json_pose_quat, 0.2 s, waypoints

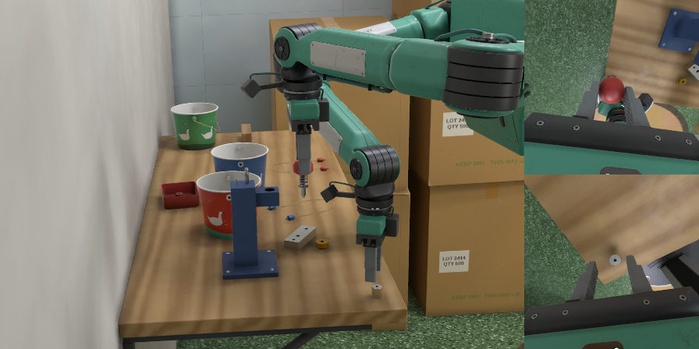R 423 123 59, 1 0 -100, -51 -86 0, 42. L 562 143 292, -1 0 -100, -18 -98 0, 34. Base. Camera 942 1497 734, -21 -93 -31, -97 23 -3
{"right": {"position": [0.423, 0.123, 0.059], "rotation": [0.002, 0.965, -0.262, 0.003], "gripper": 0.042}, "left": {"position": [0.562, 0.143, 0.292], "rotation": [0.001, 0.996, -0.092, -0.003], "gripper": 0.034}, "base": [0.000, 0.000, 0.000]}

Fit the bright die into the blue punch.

{"right": {"position": [0.419, 0.122, 0.053], "rotation": [-0.001, 0.967, -0.256, 0.002]}, "left": {"position": [0.562, 0.142, 0.293], "rotation": [0.000, 0.996, -0.093, -0.004], "gripper": 0.024}}
